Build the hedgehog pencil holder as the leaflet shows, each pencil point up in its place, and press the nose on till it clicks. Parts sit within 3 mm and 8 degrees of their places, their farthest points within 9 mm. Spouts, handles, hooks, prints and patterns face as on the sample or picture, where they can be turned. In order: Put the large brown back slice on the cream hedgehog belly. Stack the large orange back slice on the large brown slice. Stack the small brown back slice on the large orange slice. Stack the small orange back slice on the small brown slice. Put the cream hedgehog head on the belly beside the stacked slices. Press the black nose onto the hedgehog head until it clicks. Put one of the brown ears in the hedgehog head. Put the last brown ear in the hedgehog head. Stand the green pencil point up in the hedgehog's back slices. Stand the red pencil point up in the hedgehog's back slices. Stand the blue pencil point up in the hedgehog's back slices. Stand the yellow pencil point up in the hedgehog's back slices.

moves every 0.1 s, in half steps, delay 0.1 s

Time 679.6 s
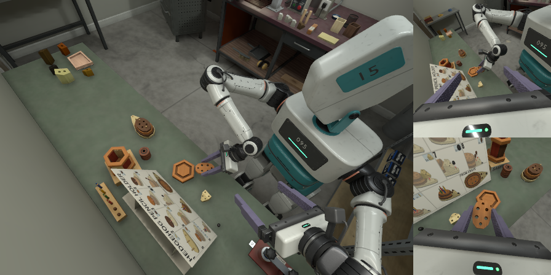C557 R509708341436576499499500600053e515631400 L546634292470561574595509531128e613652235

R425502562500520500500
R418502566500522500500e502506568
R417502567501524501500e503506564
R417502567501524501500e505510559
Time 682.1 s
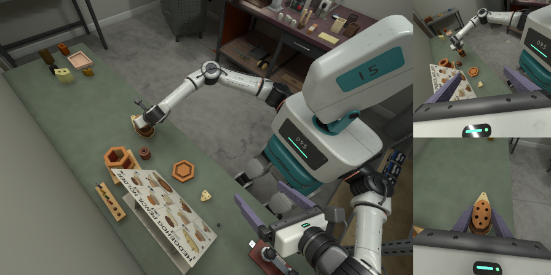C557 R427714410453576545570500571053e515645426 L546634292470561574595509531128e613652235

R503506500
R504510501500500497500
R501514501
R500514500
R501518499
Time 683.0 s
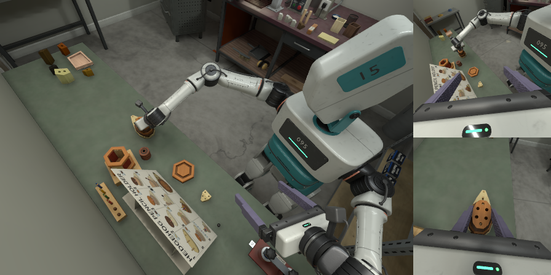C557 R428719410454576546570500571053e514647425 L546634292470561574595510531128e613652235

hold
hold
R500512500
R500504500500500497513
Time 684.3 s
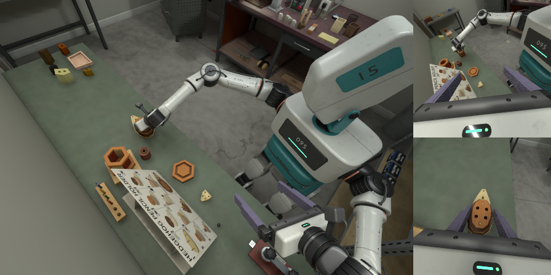C557 R428720410454576546570499571066e514647425 L546634292470561574595509531128e613652235

R507460493500496500500
R530466468499484501500
R552484442500472500500
R564496429500466500500
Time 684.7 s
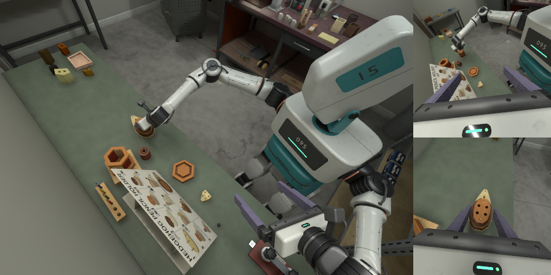C557 R432714405450576541564500577066e515643428 L546634292470561574595509531128e613652235

R567504426500466500500
R567508426500466497500e508490515
R569508424500466497500e506488511
R569508424500466500500e503494506
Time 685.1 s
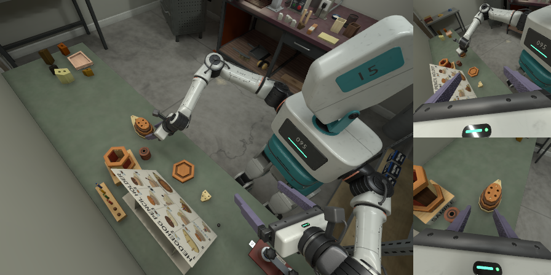C557 R447714388441576527541500591066e518641434 L546634292470561574595509531128e613652235

R569508424500464500500e501496501
R567510423499464499500
R569510424500466497500
R570510426501466499500
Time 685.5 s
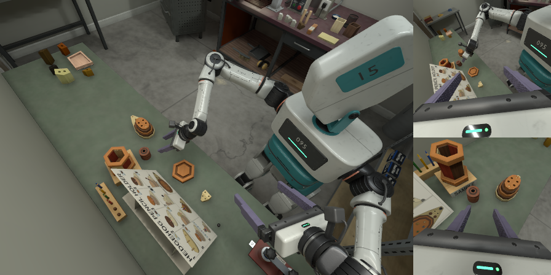C557 R462716371436576510516500599066e518640435 L546634292470561574595509531128e613652235

R570510423500464500500e494496480
R570510423499464499500e494492475
R571508424499464499500e494494472
R571508424499464499500
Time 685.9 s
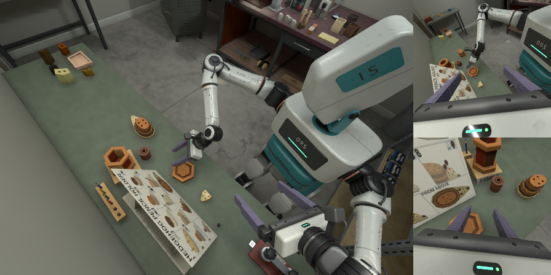C557 R477718355436576493489500599066e517639430 L546634292470561574595509531128e613652235

R571510424500466500500
R571508424500466500500
R571508424500464497500e493498455
R573508426500464497500e494494453
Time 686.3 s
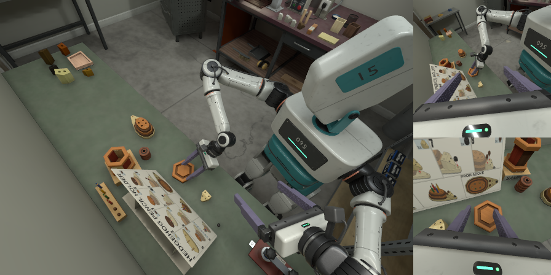C557 R493719338440576477463499593066e514640422 L546634292470561574595509531128e613652235

R573510426500464500500e494496451
R573510426500466500500e494504448
R567508432499468499500e497504453
R554506446499474499500e500502462
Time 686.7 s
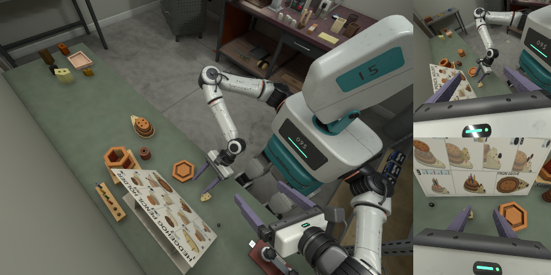C557 R508721322448577462441499580066e513639410 L546634292470561574595509531128e613652235

R537504464500482500500
R521502481500490500500
R505500494
hold
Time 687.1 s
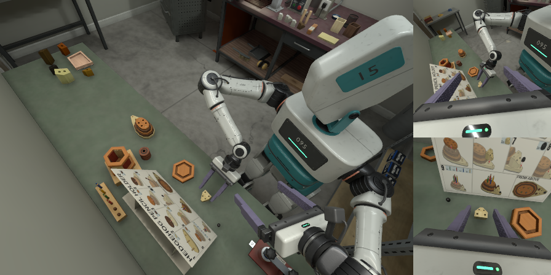C557 R515722315453577457432499573066e513640404 L546634292470561574595509531128e613652235

hold
hold
R500512500499500499500
R500526500
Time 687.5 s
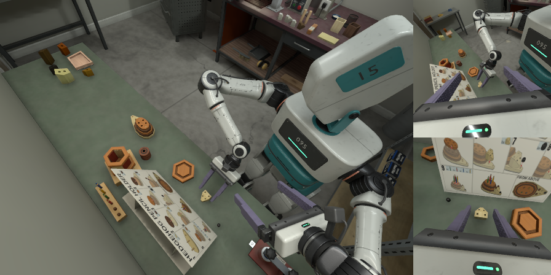C557 R515722315453577456432500573066e513640404 L546634292470561574595509531128e613652235

R499532501
R500532500
R500526500
R500518500e498506496
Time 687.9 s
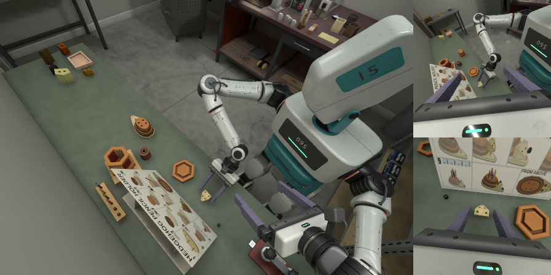C557 R515729315453577456432500573066e512645403 L546634292470561574595509531128e613652235

R500510500
hold
hold
R501500501500500500460
R501500501500500500460
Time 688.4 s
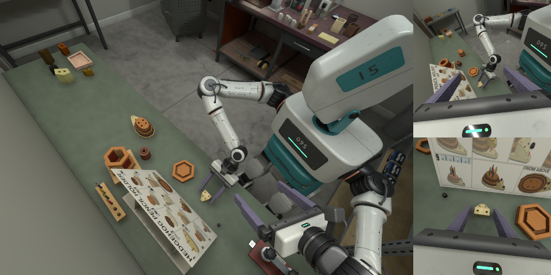C557 R515731315453577456432500573066e512646403 L546634292470561574595509531128e613652235

R500500500500502500460
hold
R500500500500500500460
R500500500500500500490
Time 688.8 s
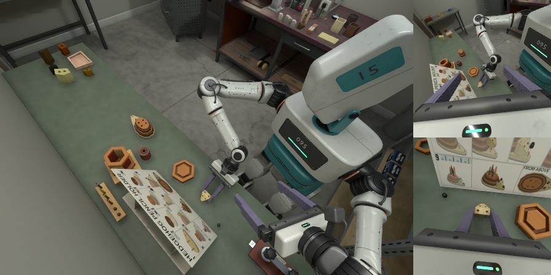C557 R515731315453577456432500574042e512646402 L546634292470561574595509531128e613652235

R500500500500500500490
R500500500500500500490
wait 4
R497476503
R492454509500504500500
R467448532500514500500e504462539
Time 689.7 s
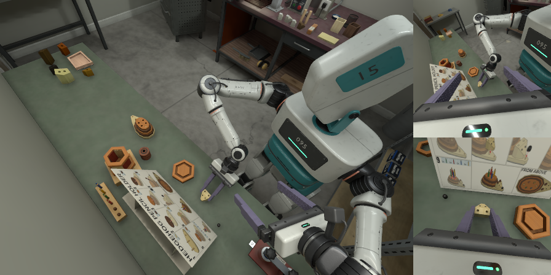C557 R515727315453577456432500574042e512645403 L546634292470561574595509531128e613652235

R442452555500524500500e506466558
R430454569500528500500e508472571
R426456573500530500500e512478566
R426458576501530501500e515482563
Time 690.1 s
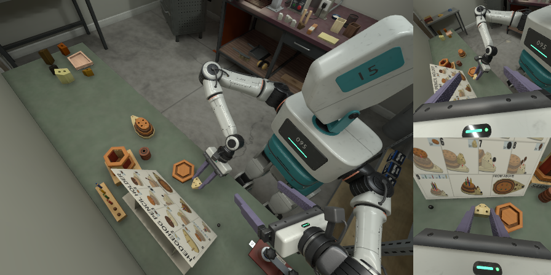C557 R502717328446577465446501584042e514638415 L546634292470561574595509531128e613652235

R426462576501532501500e514486560
R424468577500532500500e516494556
R423474579501532501500e516496550
R423480579501530501500e515500545
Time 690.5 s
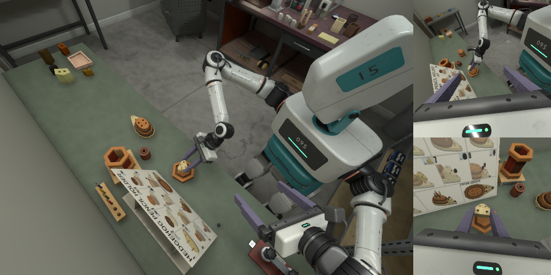C557 R486709345440577478467501594042e517635429 L546634292470561574595509531128e613652235

R423484579500532500500e514504541
R422488580500532500500e512506536
R422492580501530501500e511508529
R422494580501530501500e509508522
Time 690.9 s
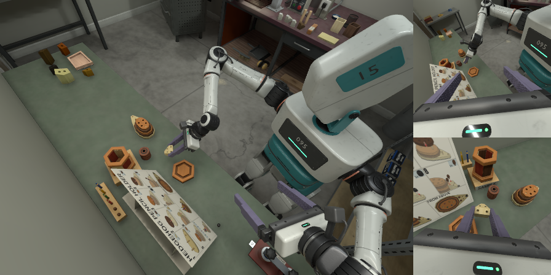C557 R469706362436577493490501600042e521636438 L546634292470561574595509531128e613652235

R425498580500532500500e506510517
R425498580500530500500e505508513
R425498580501530501500e502506507
R425500580501530501500e499504499
